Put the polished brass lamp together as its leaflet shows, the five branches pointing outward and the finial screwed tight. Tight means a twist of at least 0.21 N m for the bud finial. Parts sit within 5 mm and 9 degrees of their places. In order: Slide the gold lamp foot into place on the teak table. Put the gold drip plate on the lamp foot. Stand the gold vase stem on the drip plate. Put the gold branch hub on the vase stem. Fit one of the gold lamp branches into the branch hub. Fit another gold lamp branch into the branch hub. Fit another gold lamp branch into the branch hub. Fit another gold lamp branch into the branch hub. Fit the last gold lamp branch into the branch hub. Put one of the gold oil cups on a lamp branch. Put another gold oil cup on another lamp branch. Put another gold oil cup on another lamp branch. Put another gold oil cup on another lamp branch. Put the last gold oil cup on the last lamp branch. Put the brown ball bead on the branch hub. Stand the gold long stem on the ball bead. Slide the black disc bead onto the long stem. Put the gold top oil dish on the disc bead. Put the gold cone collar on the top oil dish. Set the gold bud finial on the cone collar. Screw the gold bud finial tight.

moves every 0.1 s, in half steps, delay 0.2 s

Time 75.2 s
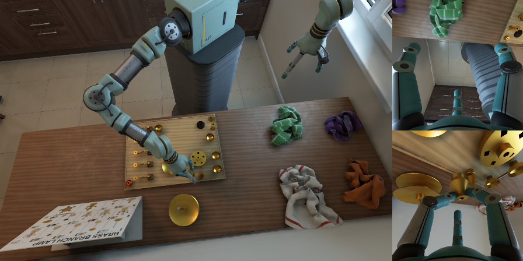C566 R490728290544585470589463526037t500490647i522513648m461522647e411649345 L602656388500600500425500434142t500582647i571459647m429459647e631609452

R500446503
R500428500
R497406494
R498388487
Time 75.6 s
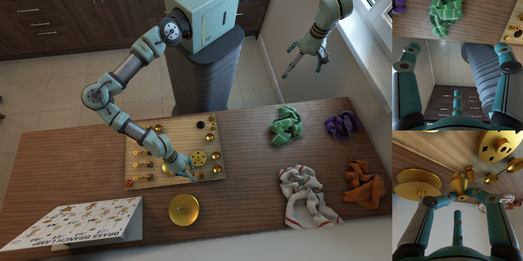C566 R490722290544585469589463526037t500490647i522513648m461522647e410646346 L602656388500600500425500434142t500582647i571459647m429459647e631609452

R495374479
R494366473
R491362468
R491360465
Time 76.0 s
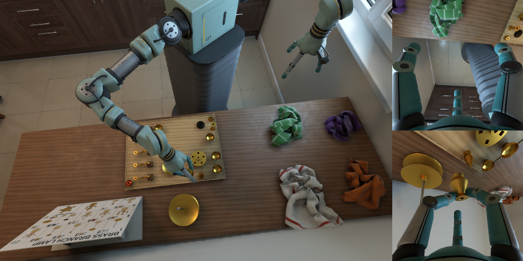C566 R489703286543585469589463526037t500490647i522513648m461522647e408641347 L602656388500600500425500434142t500582647i571459647m429459647e631609452

R493358466
R494358465
R493360464
R491366459e550496459
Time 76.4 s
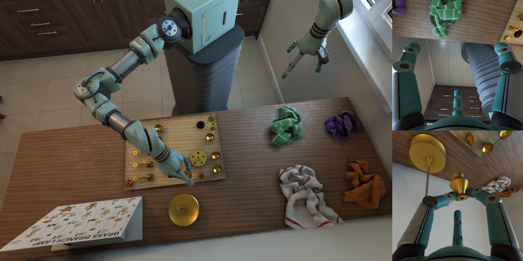C566 R488681280544585469589463526037t500490647i522513648m461522647e410640345 L602656388500600500425500434142t500582647i571459647m429459647e631609452

R487384445e561494453
R485406430e571490448
R485442416e577492448
R483472409e576492452
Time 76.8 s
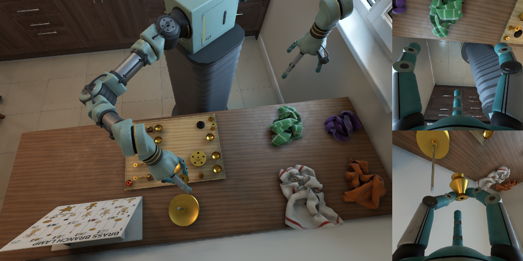C566 R486662271544585470589463526037t500490647i522513648m461523647e418639339 L602656388500600500425500434142t500582647i571459647m429459647e631608452

R484492413
R485500424
R489502444
R491502462499502501500
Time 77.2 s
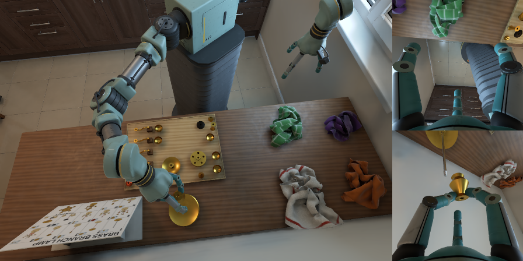C566 R483660256544585470589463526037t500490647i522513648m461523647e429638333 L602656388500600500425500434142t500582647i571459647m429459647e631609452

R495500482
hold
hold
hold
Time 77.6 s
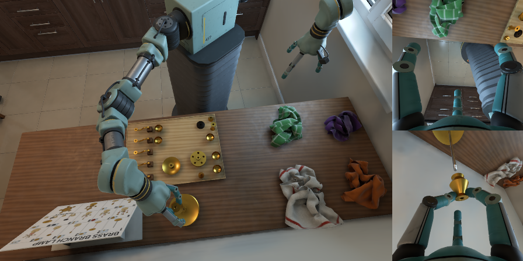C566 R482661251543585470589463525037t500490647i522513648m461523647e433637331 L602656388500600500425500434142t500582647i571459647m429459647e631608452

hold
R500494503
hold
hold
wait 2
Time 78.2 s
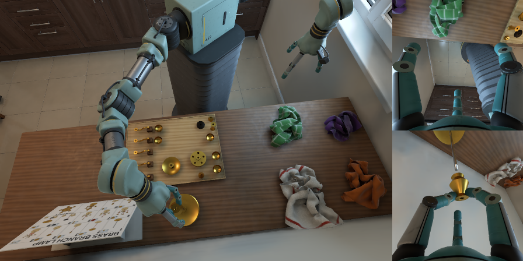C566 R482661250543585470590463525037t500490647i522513648m461523647e434637330 L602656388500600500425500434142t500582647i571459647m429459647e631608452

R497502506500500497500
R496510504500500494500
R495516506500500492500
R496516504
R497518506
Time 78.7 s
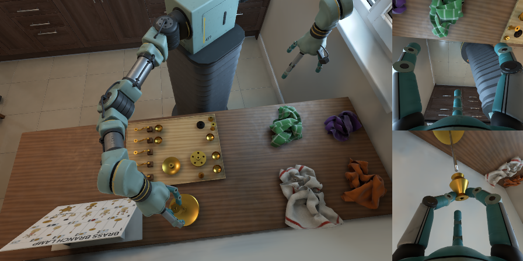C566 R482662250545584470589461525037t500490647i522513648m461523647e432638331 L602656388500600500425500434142t500582647i571459647m429459647e631608452

R499518504
R500518506
R500518506
R500520506
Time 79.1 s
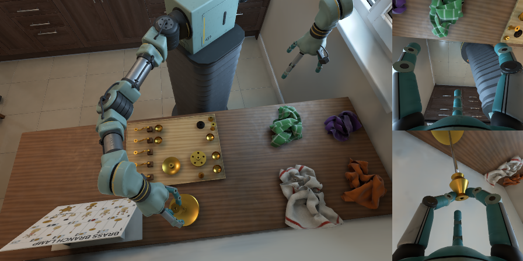C566 R481666250546583469588460525037t500490647i522513648m461523647e431640332 L602656388500600500425500434142t500582647i571459647m429459647e631608452

R500520506
R499520504
R500516506
hold
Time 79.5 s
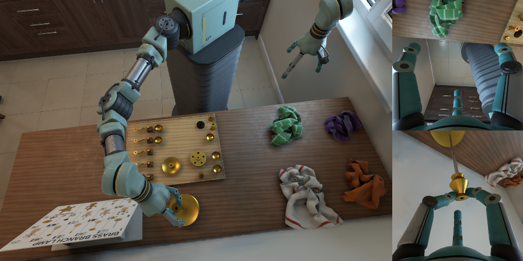C566 R482670250546583470588460525037t500490647i522513648m461523647e430642332 L602656388500600500425500434142t500582647i571459647m429459647e631608452

hold
hold
hold
hold
hold
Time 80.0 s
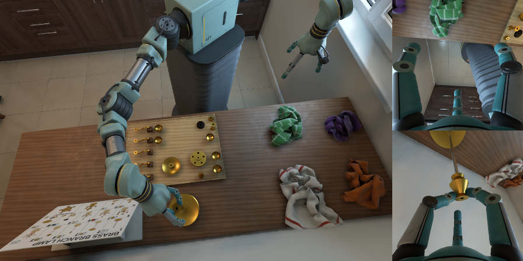C566 R482672250547583470588460525037t500490647i522513648m461523647e430642332 L602656388500600500425500434142t500582647i571459647m429459647e631608452

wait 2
R499508507
R499520507
R500542506
R500558506
R499580504
R499592504
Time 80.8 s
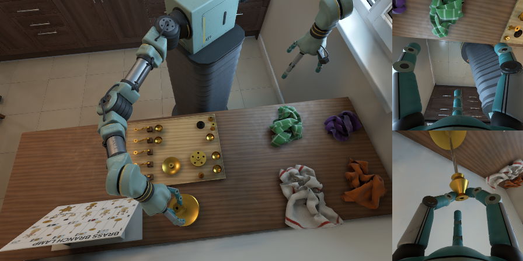C566 R482676251547583469588460526037t500490647i522513648m461523647e429645333 L602656388500600500425500434142t500582647i571459647m429459647e631608452

R499602504
R500606506
R500608506
R500608506
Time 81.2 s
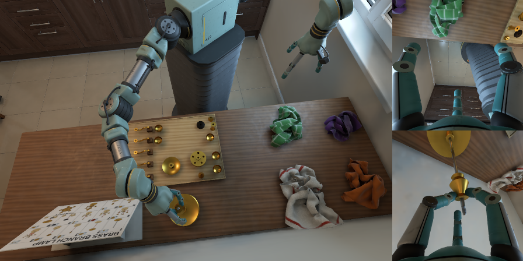C566 R482692251547583470588460526037t500490647i522513648m461523647e428651334 L602656388500600500425500434142t500582647i571459647m429459647e631608452

R500606506
R500602506
R499590504
R500576506
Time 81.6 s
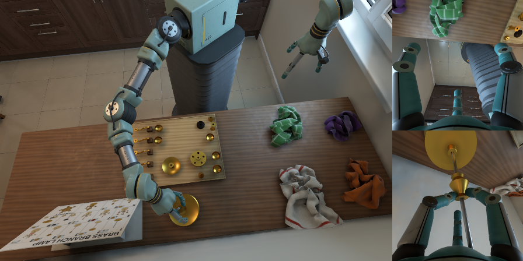C566 R482710251547583470588460525037t500490647i522513648m461523647e429659335 L602656388500600500425500434142t500582647i571459647m429459647e631609452

R499556504
R500540506
R499526504
R500518506
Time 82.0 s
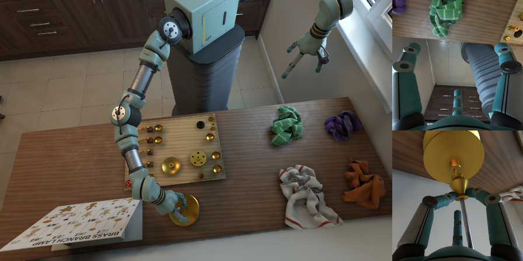C566 R482723251547583470588460525037t500490647i522513648m461523647e432664336 L602656388500600500425500434142t500582647i571459647m429459647e631609452

R500510506
hold
hold
hold
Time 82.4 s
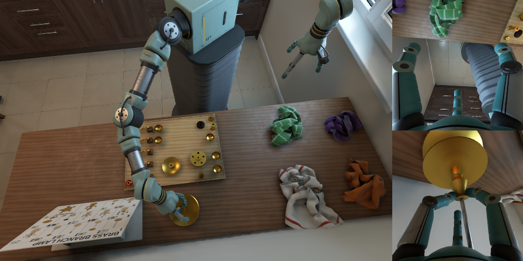C566 R482727251547583470588460525037t500490647i522513648m461523647e433665336 L602656388500600500425500434142t500582647i571459647m429459647e631608452

Rt500493500i509505500
Rt500492498
Rt500492498i509505500
Rt500496500i509505500
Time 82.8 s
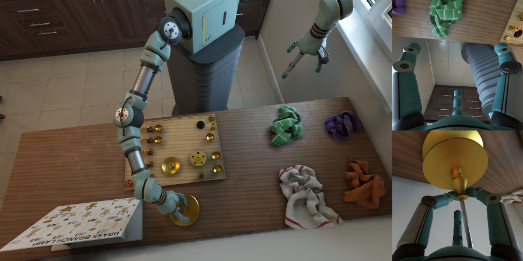C566 R482727251547583469588460525044t500485646i527515648m461523647e433665336 L602656388500600500425500434142t500582647i571459647m429459647e631608452

Rt500501501i509505499
Ri507505499
Rt500503501i504503499
hold
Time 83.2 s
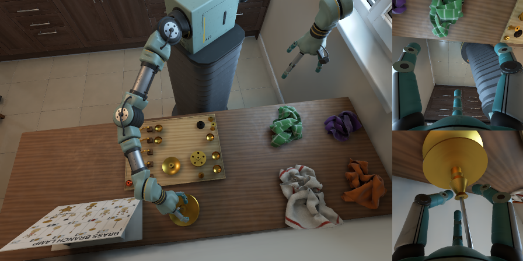C566 R482727251547583469588460525054t500483646i537521648m461523647e433665336 L602656388500600500425500434142t500582647i571459647m429459647e631608452

Rt500501500
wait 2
R496494499
R491490495
R484476499
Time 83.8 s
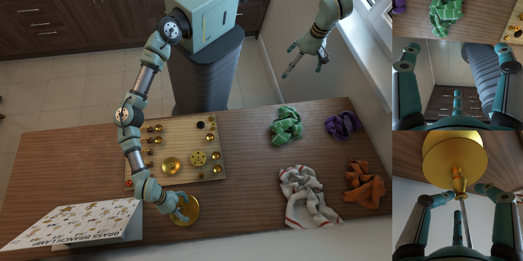C566 R482727251547583470588460525054t500485647i539523647m461523647e433665336 L602656388500600500425500434142t500582647i571459647m429459647e631608452

R475462510
R457450526
R442446540
R426452552
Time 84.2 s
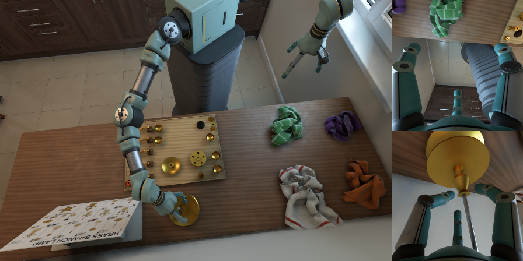C566 R479724250547583469588460525054t500485647i539523647m461523647e430663336 L603656388500600500425500434142t500582647i571459647m429459647e631608452

R421460558
R425470556
R439476547
R461484532
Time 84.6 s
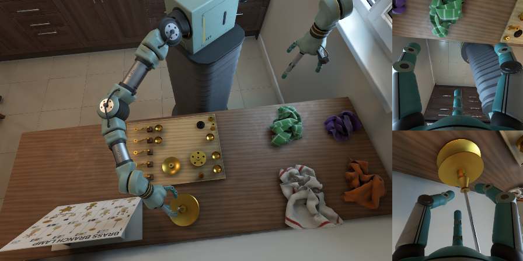C566 R467717258546583469588460525054t500485647i539523647m461523647e415654343 L602656388500600500425500434142t500582647i571459647m429459647e631608452

hold
R492494509
hold
hold
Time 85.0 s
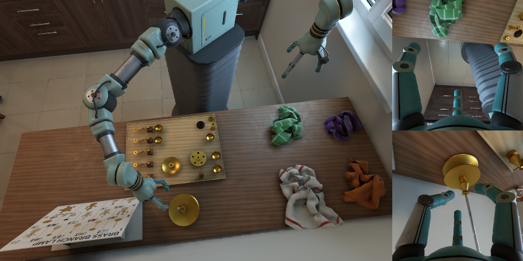C566 R461715262547583469588460525054t500485647i539523647m461523647e411649346 L602656388500600500425500434142t500582647i571459647m429459647e631609452

R499496504
Rt500497501i502501500m498501500
Rt500481506i510505502m490505502
Rt500460506i517509502m483510502
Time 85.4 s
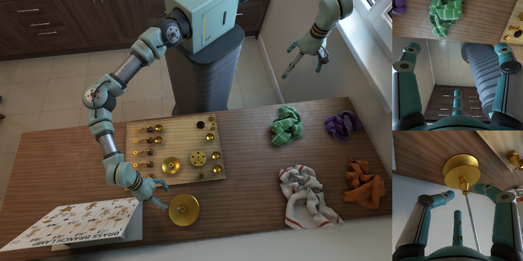C566 R461715262547583470588460525055t500484647i539523647m461523647e410649346 L602656388500600500425500434142t500582647i571459647m429459647e631609452

Rt500445500i526515500m474515500
Rt500455495i523514497m477514497
Rt500473494i515509497m485509497
hold
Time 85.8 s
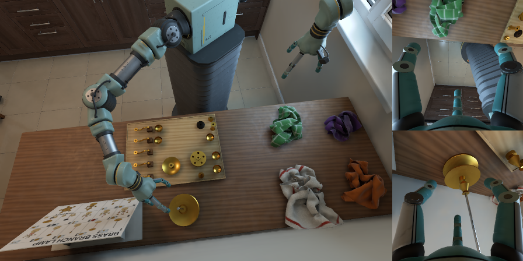C566 R461715262547583470588460525130t500429650i564537648m436537648e411649346 L602656388500600500425500434142t500582647i571459647m429459647e631609452

Rt500496498
Rt500498499
hold
R503496508499498501500t500511500i493496500m507495500
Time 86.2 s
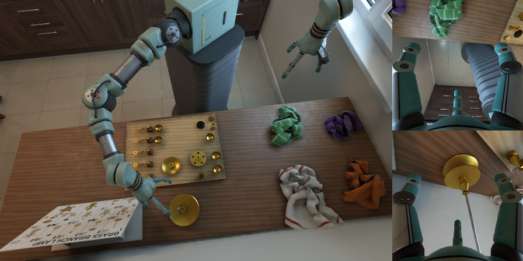C566 R461715262547583470588460525142t500418647i571541647m429541647e411649346 L602656388500600500425500434142t500582647i571459647m429459647e631609452

R506498514497494503500t500513500i490494500m510494500
R511500524495488506500t500511500i490494500m510494500
R517502535492482509500t500507500i491494500m509495500
R525504544489474512500t500506500i490494500m510495500
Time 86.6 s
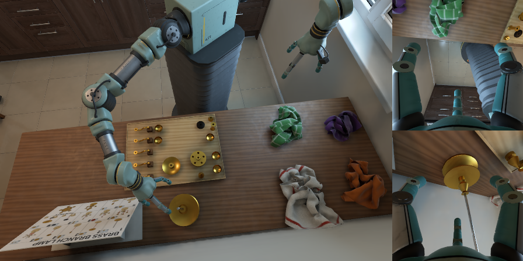C566 R461715263546583470588461528124t500430647i561535647m439535647e410649346 L602656388500600500425500434142t500582647i571459647m429459647e631609452

R531504555487468515500t500505500i490495500m510495500
R537506563485462519500t500506500i490495500m510494500
R540508569484458521500t500507500i490494500m510494500
R542508570484456521500t500508500i490494500m510494500
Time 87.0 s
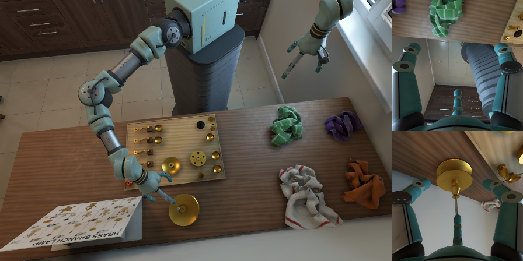C566 R466716271544585471585471544102t500437647i549529647m451529647e408645348 L602656388500600500425500434142t500582647i571459647m429459647e631609452

R543508571484456518500t500508500i490494498m510494498
R543508571484456518500t500508500i490494493m510494493
R545508573484454518500t500508500i490494489m510494489
R543508574485454519500t500508499i490494488m511494488
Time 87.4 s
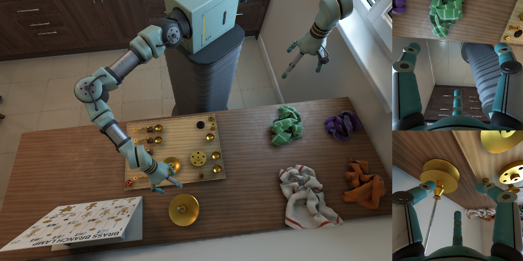C566 R473718282541587474574485566075t500448647i536521644m463521644e406642349 L602656388500600500425500434142t500582647i571459647m429459647e631609452

R542508573485454519500t500511493i491495492m509495492
R542510573487454518500t500512490i497498496m503498496
R543510571487454518500t500513488i497498499m503498499
R543510571487452518500t500511494m501499500
